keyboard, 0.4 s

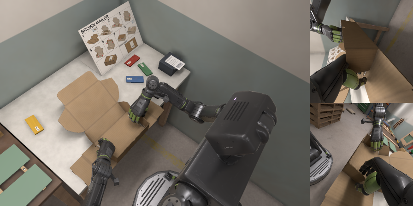R 53 1036 578, 4 100 -2, -61 1 -79, 34, tips 15 23 124, 21 71 125, 4 71 125, -12 71 121, -28 73 109. L -137 1063 400, -55 75 38, -58 -2 -81, 16, tips 15 -31 124, 21 -61 126, 4 -62 126, -12 -63 122, -27 -65 109. Base. Camera 1883, 11 83 55, 99 -13 0

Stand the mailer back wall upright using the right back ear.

R> a34 r16 w27 k4 l4 L> z3 index 0 -1 0
